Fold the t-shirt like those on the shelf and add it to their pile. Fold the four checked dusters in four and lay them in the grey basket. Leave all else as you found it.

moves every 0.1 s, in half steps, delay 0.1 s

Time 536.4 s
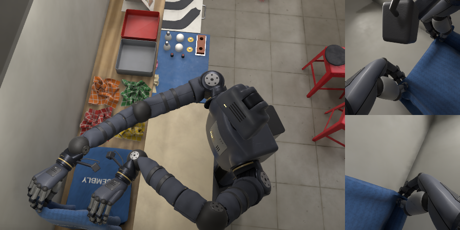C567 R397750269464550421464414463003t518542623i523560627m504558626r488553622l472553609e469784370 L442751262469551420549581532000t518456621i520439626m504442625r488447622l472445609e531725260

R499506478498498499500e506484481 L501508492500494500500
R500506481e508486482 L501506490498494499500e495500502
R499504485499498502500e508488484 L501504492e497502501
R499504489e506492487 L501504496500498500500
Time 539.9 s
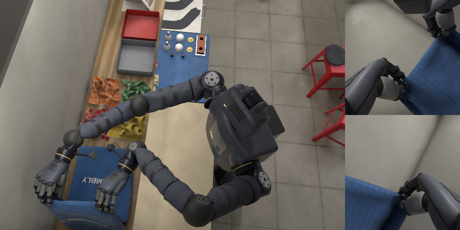C567 R398765278481559422470421447003t518541623i523560627m504558626r488553622l472553609e466786378 L444765273477559423547576544000t517456621i520439626m504442625r488447622l472445609e521731266

R504528544509490499500 L506528544511496498500e479514525
R503532546511490498500r500498499 L504532544513496498500e480518523
R503536546511490498500 L504536544513498498500e483510530
R505540548511490499500 L505540546515498499500t501481491e488496540
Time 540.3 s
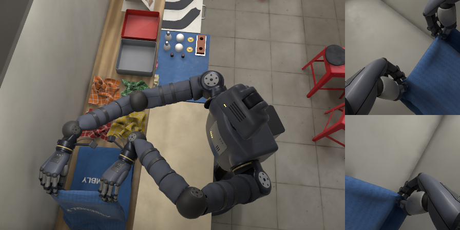C567 R399773287488565425474425439003t518541623i523560627m504558626r488553622l472552609e464790385 L445772282480566428547571552000t517456621i520439626m504442625r488447622l472445609e517734272

R504544550513490500500 L507542549517498499500e487502538
R506542551513492498500 L508542551517498499500i500518493e476528519
R505544548513492498500 L507544549517498499500
R502542543511492499500 L505540542515498499500
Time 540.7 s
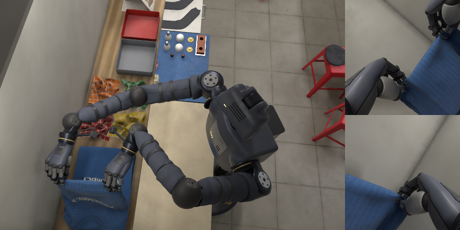C567 R400782298493572431478431431003t518541623i522560627m504557626r487552622l472552609e464794393 L446782294482574436547564561000t517456622i521439626m504442625r488447622l472445609e513737279

R504536537511492499500r500498500 L504536537515498501500
R504530531509494499500t500525488 L504530531512498502500e487514519
R502520524506496500500 L504522525508498501500e492508516
R503510516 L502512513
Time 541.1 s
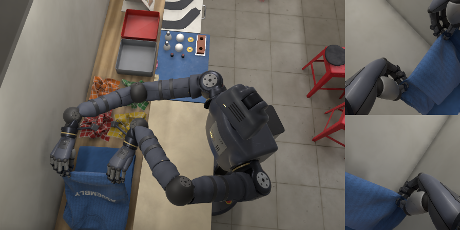C567 R401791307497577436481437425003t518541623i522560627m504557626r487552622l472552609e464797399 L447791302482581444546557568001t518456622i522440626m504442625r488447622l472445609e509742282

hold
hold
hold
hold
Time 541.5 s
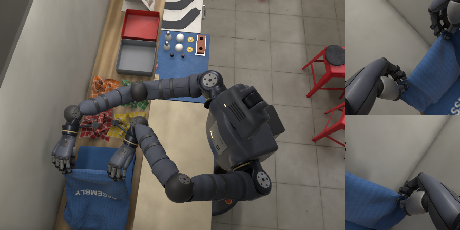C567 R401792309498578437482438424003t518541623i522560627m504557626r487552622l472552609e464797400 L447792304483582445545556569001t518456622i522440626m504442625r488447622l472445609e508743284

R500500500 L502498501
hold
hold
hold
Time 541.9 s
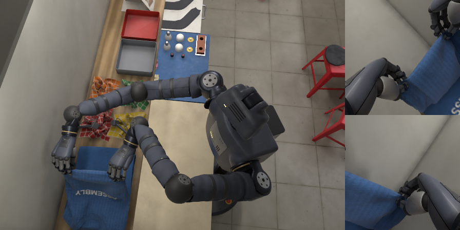C567 R401792309498578437482438424003t518541623i522560627m504557626r487552622l472552609e464797400 L447792304483582445545556569001t518456622i522440626m504442625r488447622l472445609e508743284

hold
hold
hold
R501506509504498499500 L503508510508508503500e498508482
R502516518508498501500 L505516516516514503500e496518467
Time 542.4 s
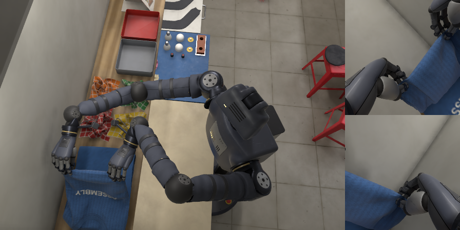C567 R401792309498578437482438424003t518541623i522560627m504557626r487552622l472552609e464797400 L447792304483582445545556569001t518456622i522440626m504442625r488447622l472445609e508743284

R502522524510500501500 L506522521520516503500
R504526527511500499500 L505524523520518503500e503504478
R503526528509500499500 L504526525520514503500e506492487
R505528529508500501500 L505528529518512502500e502498494
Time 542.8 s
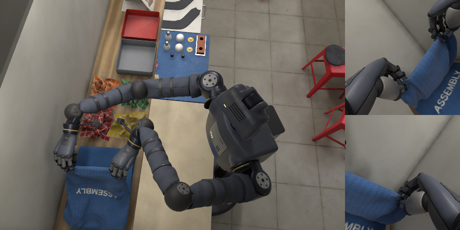C567 R401797314498582443482444419003t518541623i522560627m504557626r487552622l472552609e464798404 L447797309475588459553548570001t518457622i522440626m504442624r488447622l472445609e508745277

R505530534509500503500 L504530531517510499500
R504534533509500503500 L504534531517508499500
R502534532508500501500 L504534531517506499500
R504534533508500501500 L504534531515506499500
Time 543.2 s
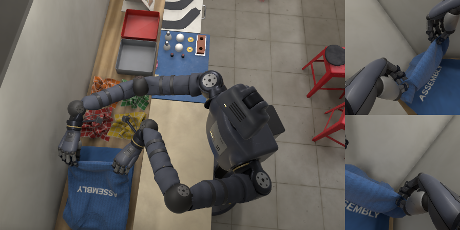C567 R402804321497586449483449416003t518541623i522560627m504557626r487552622l472552609e465801410 L448804316472592473558539572000t518457622i522440626m504442624r488447622l472445609e508747276

R504534531506500502500 L504532531511506499500
R504532533504500501500 L504530531509506499500e487530508
R505530534 L505530534507504498500e483542507
R504528533503500499500 L504532531503502497500e480552510
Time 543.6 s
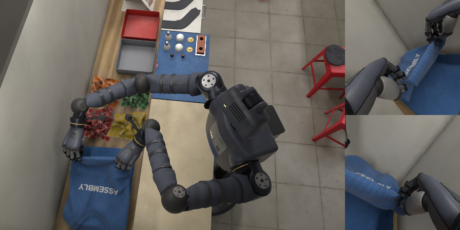C567 R403812328496588453483453414003t518541623i522560627m504557626r487552622l472552609e467805416 L449811323472594483561531573000t518457622i522440626m504442624r488447622l472445609e505753277

R502530530 L502532530503502499500e480554514
R502532532 L502532532503502499500e483552518
R504532531 L504530533503502499500r500501499e485552518
R505530534502500501500 L506530532503502499500e488542521
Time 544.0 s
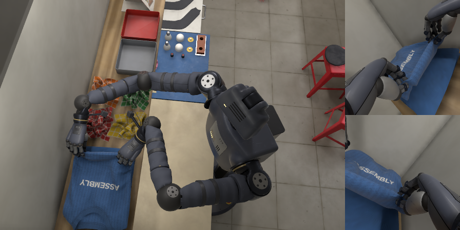C567 R404819335496588453483454413003t518540623i522560627m504557626r487552622l472552609e470808421 L450819330473595486563529572000t518457622i522440626m504443624r488447622l472445609e501764280

R504528531 L506528532503502499500e491540520
R504528531 L505526529e492540523
R504524527 L502524526501502498500e495530521
R503522522 L500520523e496522518
